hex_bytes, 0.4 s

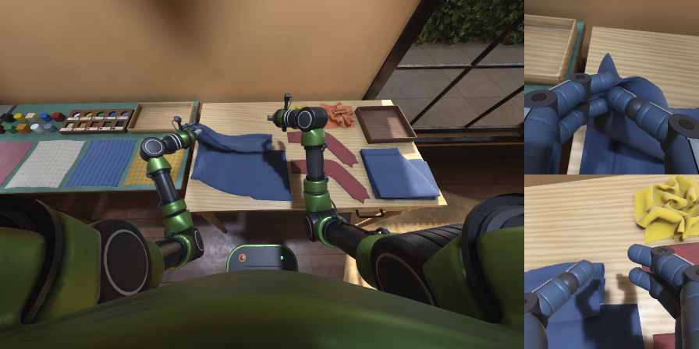R 82 551 568, -1 68 73, 100 0 1, 29, tips 0 -24 145, 12 22 147, -12 22 147. L -309 597 555, -1 46 89, 100 0 1, 0, tips 0 4 141, 12 -6 144, -12 -7 145. Base. Head 0 62. Camera 1565, 0 88 47, 100 0 0

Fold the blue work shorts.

6EE7AE9707FD5DC7FEA3C8007AF80980086080280085F8027BD80B7FC7FE7C4800FFF800800800800800800800800800800800800800800
